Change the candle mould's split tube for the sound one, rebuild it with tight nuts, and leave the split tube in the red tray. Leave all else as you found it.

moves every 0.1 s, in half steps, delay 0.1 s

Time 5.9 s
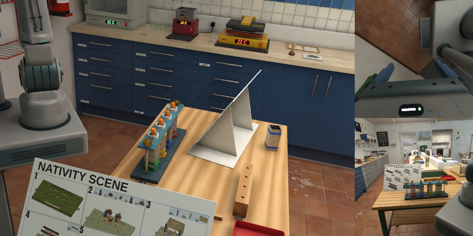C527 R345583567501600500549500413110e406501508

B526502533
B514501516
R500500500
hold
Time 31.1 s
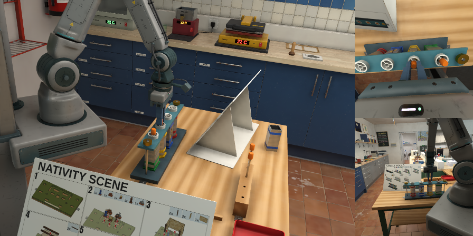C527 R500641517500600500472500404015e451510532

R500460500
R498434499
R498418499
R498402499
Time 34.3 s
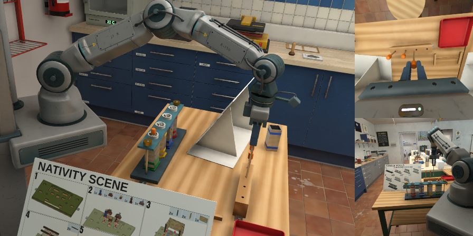C527 R571626466500600500473500404014e497548510

hold
R500500500
hold
R499502498
R497510489
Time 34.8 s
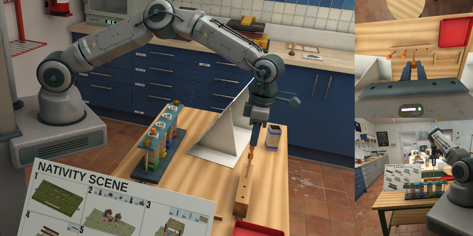C527 R571626466500600500473500404014e497548510

R493520481
R494526484
R498528493
R500532500
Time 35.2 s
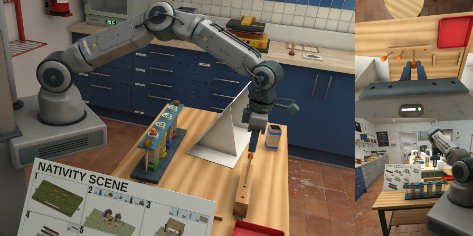C527 R570631463500600500473500404014e498549508

R500536500
R500542500
R500548500
R500544500
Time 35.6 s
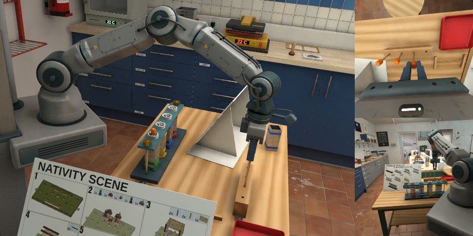C527 R570640463500600500473500404014e500553508

R500534500
R500516500
R500504500
hold
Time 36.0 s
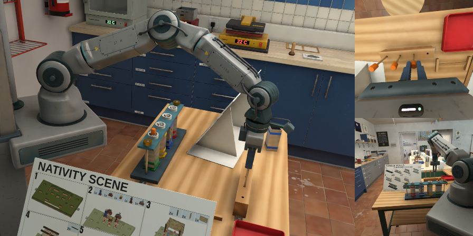C527 R570645463500600500473500404014e501555508

hold
R500502500500500500520
hold
hold
hold
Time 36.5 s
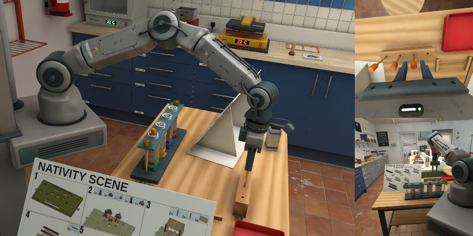C527 R570645463500600500473500404034e501555508

R500486500
R500466500
R486456506
R462460519
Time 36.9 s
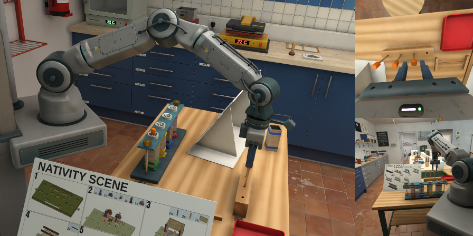C527 R570641463500600500473500404034e500554508

R438470531
R416480541e451426551
R401488545
R396490546
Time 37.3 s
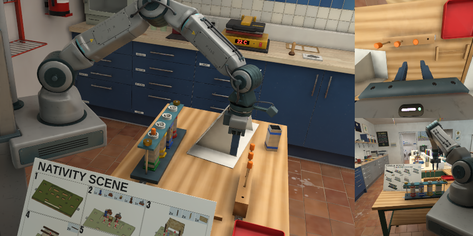C527 R555635470500600500473500404034e492540515

R396492546
R398492547
R398492547
R398492547
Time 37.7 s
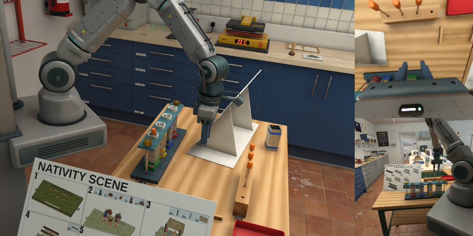C527 R534633480501600500473500404034e478525523

R396492546499502502500
R398492549e419454517
R400492547e416456512
R402492546
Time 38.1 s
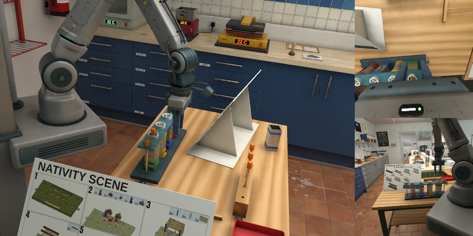C527 R512632490500600500472500404034e461514526

R415494539
R436496528
R462498517
hold
